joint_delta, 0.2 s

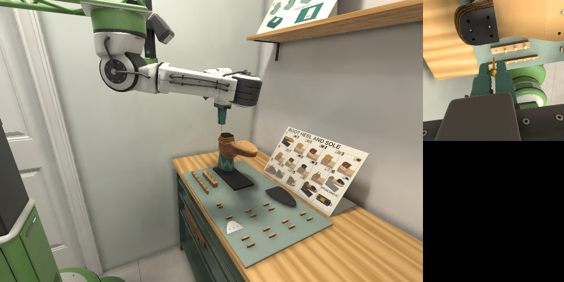R joints 31 82 -88 121 84 -96 89, 770 167 1114, 0 0 -100, 0 -100 0, 11. Torso joints 556. Base. Camera 287 -680 1365, 42 84 -35, 90 -44 2

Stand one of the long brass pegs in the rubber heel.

R484515501430507513448495 T499 B500500500
